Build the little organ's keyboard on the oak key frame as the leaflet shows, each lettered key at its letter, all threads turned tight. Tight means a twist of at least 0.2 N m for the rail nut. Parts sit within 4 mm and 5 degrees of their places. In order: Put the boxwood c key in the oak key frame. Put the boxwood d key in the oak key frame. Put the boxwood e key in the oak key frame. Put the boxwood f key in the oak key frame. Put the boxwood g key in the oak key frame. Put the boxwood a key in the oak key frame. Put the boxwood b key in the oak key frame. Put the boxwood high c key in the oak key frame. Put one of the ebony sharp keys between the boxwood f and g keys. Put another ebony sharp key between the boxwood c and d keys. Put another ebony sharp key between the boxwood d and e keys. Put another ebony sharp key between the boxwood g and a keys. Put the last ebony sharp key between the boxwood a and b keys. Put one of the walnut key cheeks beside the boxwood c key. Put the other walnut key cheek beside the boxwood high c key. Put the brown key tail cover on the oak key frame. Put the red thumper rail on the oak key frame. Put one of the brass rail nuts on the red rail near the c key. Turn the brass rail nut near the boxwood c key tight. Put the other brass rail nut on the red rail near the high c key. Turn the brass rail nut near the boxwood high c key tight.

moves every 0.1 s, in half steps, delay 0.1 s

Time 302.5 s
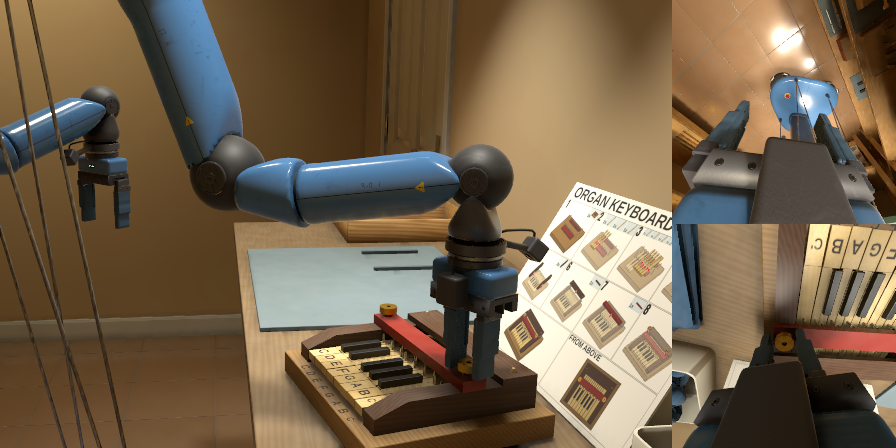C512 R545589458501600500425500566034e470534484 L389580611500600500582500442094e345539547

R500498500499392502500
R500498500500392500500
R500500500500390500500
R498500499500390500500
R500500500500390500500
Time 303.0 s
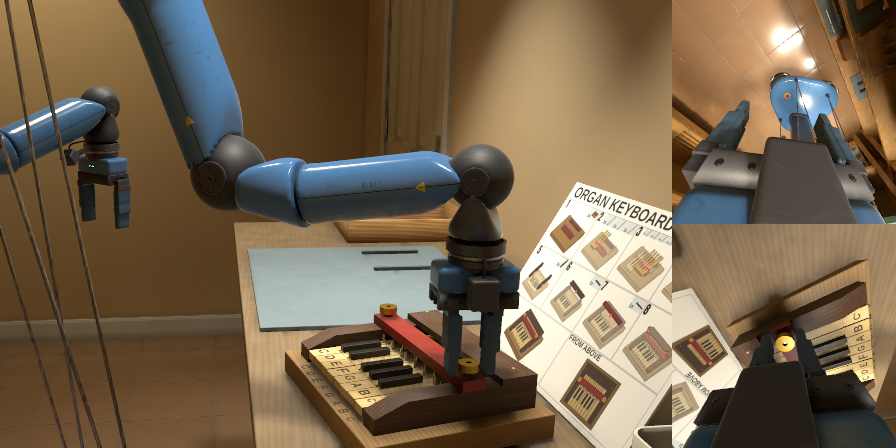C512 R545589457500600500403500478034e470534484 L389580611500600500582500442094e345539547

R500500500500392500500
R500500500500392500500
R500498500499390502500
R500498500499390502500
R500500500500390500500
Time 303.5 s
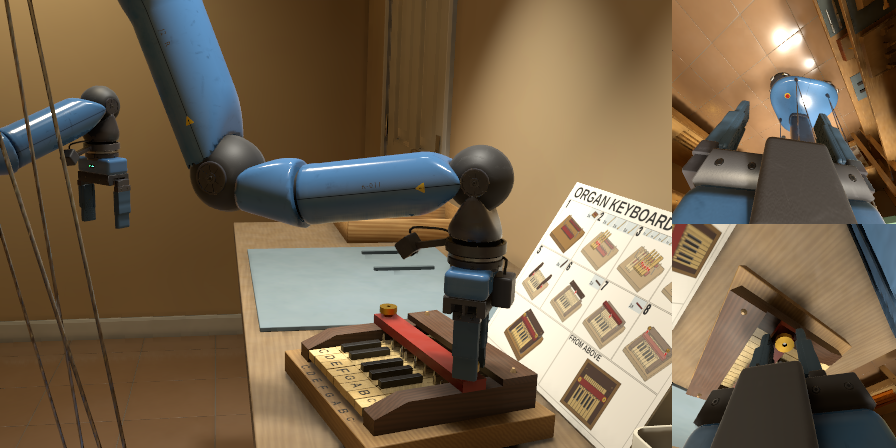C512 R545588457500600500472500404034e470534484 L389580611500600500582500442094e345539547

R500500500500390500500
R500500500500392500500
R500500500500392500500
R498500499500390500500
R498498499498390499500
